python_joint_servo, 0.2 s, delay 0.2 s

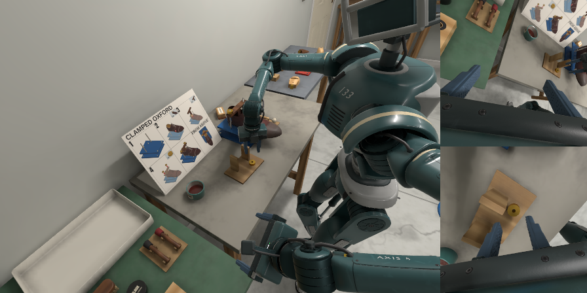R joints 84 25 -101 107 -99 78 154, 391 -54 939, 0 0 -100, -95 -32 0, 42. L joints 54 121 -74 122 -35 37 -38, 332 412 1077, 56 -48 -68, -29 -88 38, 110. Torso joints 468. Base. Camera 296 684 1634, 23 -71 -66, -97 -23 -9
right.servo_j([1.467, 0.442, -1.764, 1.869, -1.733, 1.370, 2.696])
right.gripper.move(0.042)
left.servo_j([0.944, 2.108, -1.293, 2.135, -0.612, 0.654, -0.662])
left.gripper.move(0.110)
torso.move(0.468)
base.move(0.000, 0.000, 0.000)

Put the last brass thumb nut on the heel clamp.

right.servo_j([1.365, 0.416, -1.821, 1.789, -1.836, 1.291, 2.690])
